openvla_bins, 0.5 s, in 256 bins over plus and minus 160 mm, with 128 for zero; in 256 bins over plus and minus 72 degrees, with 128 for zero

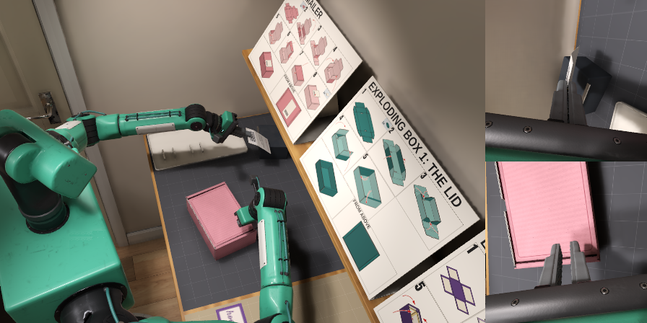R 2 193 1432, -36 40 84, 85 -23 47, 12. L 16 -96 1618, 84 25 49, -53 60 60, 0. Base. Camera 1335, 4 -65 -76

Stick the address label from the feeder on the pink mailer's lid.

128 128 128 128 128 128 27 95 193 71 129 119 118 0 128 128 128
